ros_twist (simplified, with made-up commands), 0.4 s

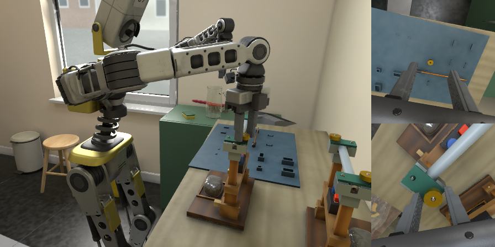R 550 -222 277, 1 0 -100, 58 81 1, 36. L 396 329 334, 0 0 -100, 5 100 0, 47. Base. Camera 583 -865 532, -27 90 -34, 96 29 2

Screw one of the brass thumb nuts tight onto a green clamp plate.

right_twist: {linear: {x: 0.000, y: 0.000, z: 0.000}, angular: {x: 0.00, y: 0.00, z: 1.73}}
right_gripper: {position: 0.036}
left_twist: {linear: {x: 0.000, y: 0.000, z: 0.000}, angular: {x: 0.00, y: 0.00, z: 0.00}}
left_gripper: {position: 0.047}
cmd_vel: {linear: {x: 0.000, y: 0.000}, angular: {z: 0.000}}
